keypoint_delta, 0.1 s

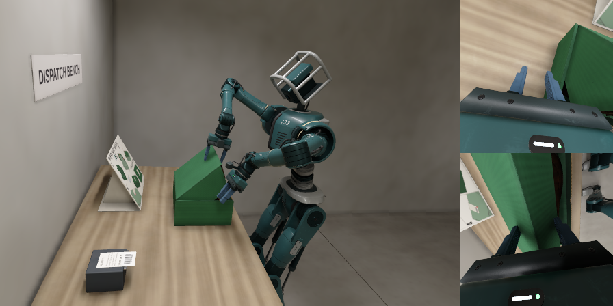R -32 472 1419, -21 98 -5, 96 21 18, 70. L 23 555 1170, -56 81 -16, -28 -1 96, 36. Base. Camera 733, 3 29 96, 99 -10 0

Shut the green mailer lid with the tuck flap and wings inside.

R531530505477482498462502495 L475476443526516513519515511 B500500500
